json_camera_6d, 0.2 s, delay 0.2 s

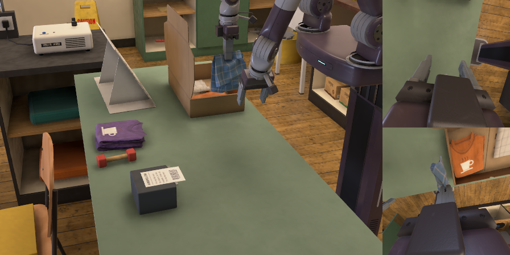R 135 -266 1711, 1 88 47, -23 -46 86, 3. L 200 -94 1542, -9 63 77, 97 -11 20, 69. Base. Camera 815, -1 -89 -47
{"right": {"position": [0.135, -0.266, 1.711], "rotation": [-0.973, 0.120, -0.199, -0.232, -0.456, 0.859], "gripper": 0.003}, "left": {"position": [0.200, -0.094, 1.542], "rotation": [-0.205, -0.769, 0.606, 0.975, -0.107, 0.195], "gripper": 0.069}, "base": [0.000, 0.000, 0.000]}

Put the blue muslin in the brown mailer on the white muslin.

{"right": {"position": [0.135, -0.266, 1.711], "rotation": [-0.973, 0.120, -0.199, -0.232, -0.456, 0.859], "gripper": 0.002}, "left": {"position": [0.200, -0.094, 1.543], "rotation": [-0.206, -0.769, 0.605, 0.975, -0.107, 0.196], "gripper": 0.069}, "base": [0.000, -0.118, 0.000]}
